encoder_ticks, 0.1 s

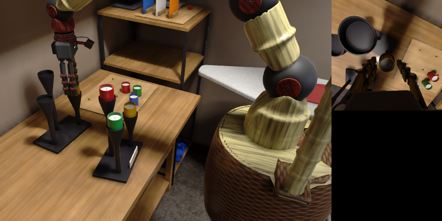R joints 2 36 20 67 0 56 -24, 744 -28 200, -1 0 -100, 37 -93 -1, 62. Torso joints 257. Base. Camera 141 703 728, 25 -78 -57, -94 -34 5
2076,2460,2280,2811,2052,2688,1772,62,257,0,0,2048

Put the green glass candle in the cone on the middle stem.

2078,2440,2273,2816,2049,2705,1777,62,258,0,0,2048
